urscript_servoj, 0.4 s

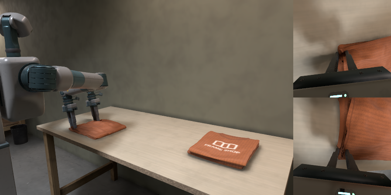R joints 82 -14 -106 88 -94 88 104, 433 163 17, -1 -21 -98, -2 -98 21, 28. L joints 81 36 -100 92 89 -65 -126, 635 159 17, 0 -21 -98, -2 -98 21, 28. Torso joints 706. Base. Camera -357 -1171 503, 76 62 -19, 63 -78 -3
servoj([1.4370, -0.2364, -1.8461, 1.5349, -1.6454, 1.5302, 1.8139]) # right
rq_move(200) # right
servoj([1.4214, 0.6356, -1.7433, 1.6102, 1.5590, -1.1388, -2.1968]) # left
rq_move(200) # left
set_torso([0.706])
set_base([0.000, 0.000, 0.0000])

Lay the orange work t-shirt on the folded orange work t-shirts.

servoj([1.4392, -0.2433, -1.8561, 1.5299, -1.6374, 1.5495, 1.8177]) # right
rq_move(217) # right
servoj([1.4081, 0.6374, -1.7285, 1.6011, 1.5789, -1.1254, -2.2171]) # left
rq_move(217) # left
set_base([0.000, 0.000, 0.0001])
